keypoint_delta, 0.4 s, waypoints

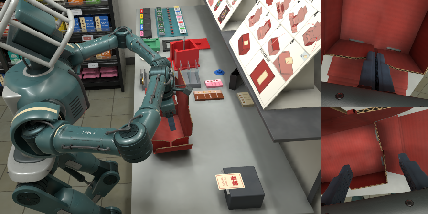R 11 737 843, 15 99 3, 15 1 -99, 73. L -20 823 1037, 0 100 0, -99 0 -15, 2. Base. Camera 889, -2 62 78, 100 4 0

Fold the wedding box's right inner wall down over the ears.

R517503389544492463531490548 L502514501493499500504499502 B500500500
